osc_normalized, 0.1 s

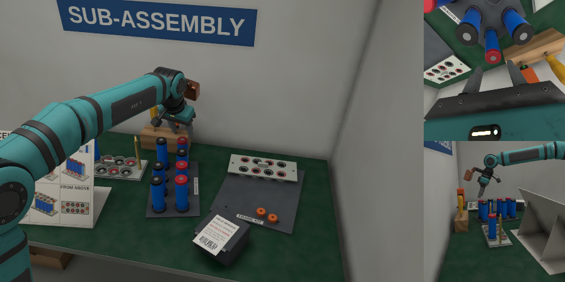R 787 -100 969, 33 -4 -94, 14 99 1, 54. Camera -72 -461 1587, 78 23 -58, 30 -95 2

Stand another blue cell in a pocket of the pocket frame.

[0.000, 0.004, -0.089, 0.000, 0.000, 0.000, 0.01]
